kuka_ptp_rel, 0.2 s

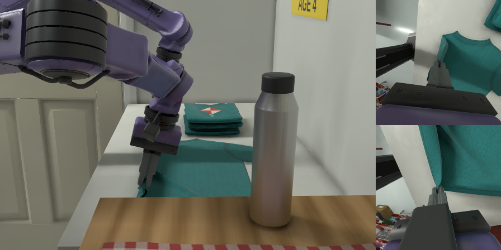R joints 108 53 57 110 -45 -88 3, 417 -212 57, -25 9 -96, 92 -30 -26, 4. L joints 123 -2 31 68 4 -92 -48, 535 79 136, -26 8 -96, 92 -29 -27, 4. Torso joints 717. Base. Camera 204 -995 425, 35 89 -30, 93 -37 0

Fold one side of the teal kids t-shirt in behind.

R: PTP_REL {A1 1.74, A2 4.46, A3 -1.78, A4 3.50, A5 -1.31, A6 -0.42, A7 1.35}
R: GRIP(0.0)
L: PTP_REL {A1 -0.72, A2 -2.05, A3 1.26, A4 -1.49, A5 0.65, A6 -1.01, A7 -0.05}
L: GRIP(0.0)
SET_base({forward 7.3, left 0.1, turn_left 2.02})
